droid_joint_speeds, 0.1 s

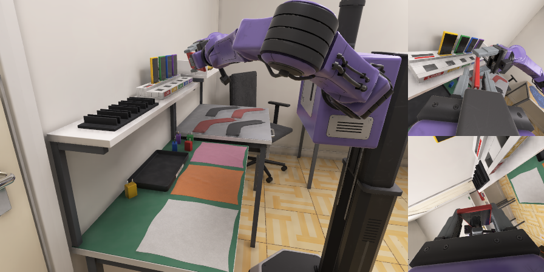R joints 116 61 74 106 147 39 36, 543 -83 1186, 29 91 -28, -29 -20 -94, 64. L joints 124 50 68 123 -140 -10 98, 508 -25 1194, 51 -84 -16, -77 -53 34, 32. Torso joints 736. Base. Camera 310 873 1254, 18 -92 -35, -98 -19 2

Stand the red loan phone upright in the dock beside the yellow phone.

[-0.01, 0.00, 0.00, -0.01, 0.00, 0.01, -0.01, 0.43, 0.84, 0.40, -0.75, 0.35, 0.27, 0.33, -0.30, 0.66, 0.000, 0.000, 0.000, 0.00]
